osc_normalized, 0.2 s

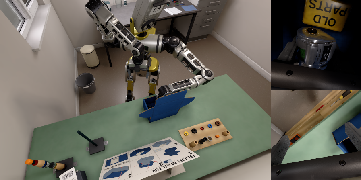R 279 17 204, 0 0 -100, 0 100 0, 110. L 403 196 22, 0 0 -100, 89 46 0, 60. Base. Camera 839 124 828, -57 -14 -81, -19 98 -3

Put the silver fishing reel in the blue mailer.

[0.000, 0.000, 0.000, 0.000, 0.000, 0.000, -1.00, -0.001, -0.001, -0.016, 0.000, 0.000, 0.000, -0.45, 0.000, 0.000, 0.000]
